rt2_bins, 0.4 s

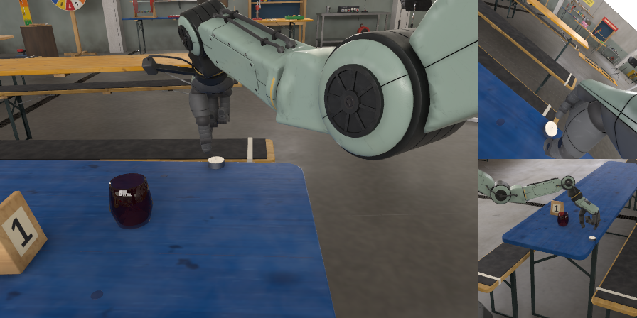R 777 364 844, 0 0 -100, 100 0 0, 27, tips 19 24 149, 20 88 150, 8 52 89, -14 48 79. Camera 61 302 1116, 91 0 -41, -1 -100 -2

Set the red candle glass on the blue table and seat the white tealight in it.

0 145 117 108 128 128 128 187 128 128 128 128 128 128 128 128 128 128 128 128
